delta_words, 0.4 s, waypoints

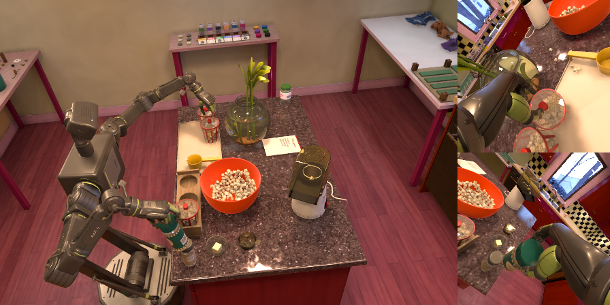R -292 1016 788, 21 98 0, 95 -20 25, 56, tips 15 10 124, 25 82 126, 6 81 125, -10 43 56, -22 41 51. L -197 1161 1634, 0 100 0, -87 0 50, 22, tips 15 -21 124, 15 -72 125, 6 -44 74, -10 -40 66, -22 -39 60. Base. Camera 2267, -5 66 75, 100 7 0

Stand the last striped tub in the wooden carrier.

R right 0 close 15t502534493i499484498m500483495r499500500l500500500 L right 1 away 9 tipaway 0 close 1t500500500i500499500m500500499r500500500l501500499 B500500500
